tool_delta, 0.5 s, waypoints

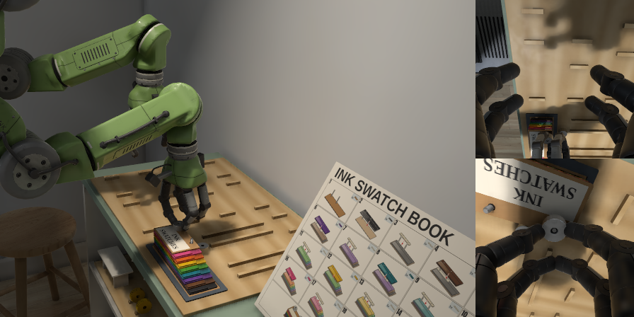R -80 557 1012, 5 100 6, -74 0 67, 16, tips 17 -16 146, 18 16 146, -18 5 142, -18 -5 142. L -179 465 1182, 0 100 0, 88 0 48, 69, tips 18 42 147, 18 -42 147, -18 -42 147, -18 42 147. Base. Camera 1368, 2 38 93, 100 -5 0

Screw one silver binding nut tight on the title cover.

R501495500502499526486t501530483i499459474m500472482r500528482 L500500500500500500501t500500500m500499500r500500500 B500500500
